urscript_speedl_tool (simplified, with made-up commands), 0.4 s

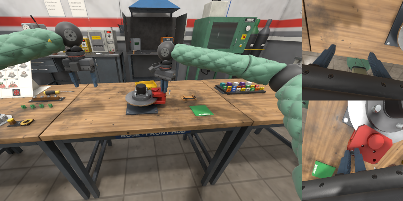R 75 286 580, 0 100 -1, -71 1 70, 11. L -319 217 502, 0 100 0, 100 0 4, 80. Base. Head -6 31. Camera 409, 0 53 85, 100 0 0

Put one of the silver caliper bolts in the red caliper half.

right: speedl(in_tool([0.001, -0.001, 0.004, -0.01, -0.02, -0.02]), a=5)
right: rq_move(208)
left: speedl(in_tool([0.000, 0.000, 0.000, 0.00, 0.00, 0.00]), a=5)
left: rq_move(69)
set_base([0.000, 0.000, 0.000])
set_head([0.00, 0.00])
